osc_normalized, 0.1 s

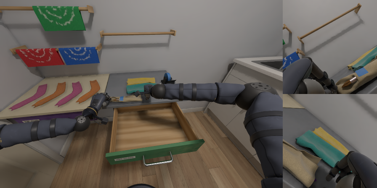R 631 -34 832, 27 8 -96, 94 19 28, 5, tips 15 32 124, 16 61 126, 6 43 74, -10 40 66, -22 39 60. L 594 211 838, 74 -19 -64, -63 10 -77, 0, tips 14 -42 125, 21 -49 125, 4 -53 126, -12 -48 121, -28 -49 109. Base. Head 0 39. Camera 136 0 1256, 78 0 -63, 0 -100 0

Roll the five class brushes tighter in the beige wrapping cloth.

[0.001, 0.012, -0.001, -0.022, 0.011, -0.028, 0.89, 0.000, 0.000, 0.000, 0.000, 0.000, 0.000, 0.000, 0.000, 0.000, 0.000, 0.000, 0.000, 0.000, 0.000, 0.000, 0.000, 0.000, 0.000, 0.000, 0.000, 0.000, 1.00, 0.000, 0.000, 0.000, 0.000, 0.000, 0.000, 0.000, 0.000, 0.000, 0.000, 0.000, 0.000, 0.000, 0.000, 0.000, 0.000, 0.000, 0.000, 0.000, 0.000]
